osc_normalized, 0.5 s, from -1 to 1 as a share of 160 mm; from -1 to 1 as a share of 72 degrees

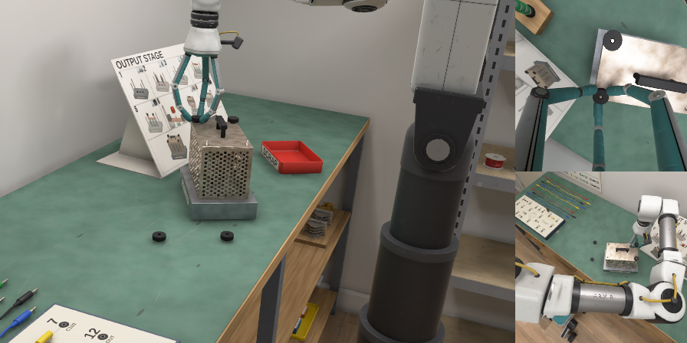R 525 -317 172, 0 0 -100, -22 98 0, 18, tips 0 -13 197, 9 10 198, -19 5 199. Base. Camera 8 906 560, 27 -89 -36, -94 -32 9

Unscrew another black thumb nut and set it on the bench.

[-0.002, -0.002, 0.002, 0.002, -0.001, 0.805, 0.96, 0.000, 0.000, 0.000, 0.007, -0.007, 0.006, 0.016, 0.009, -0.011, 0.000, 0.000, 0.000]
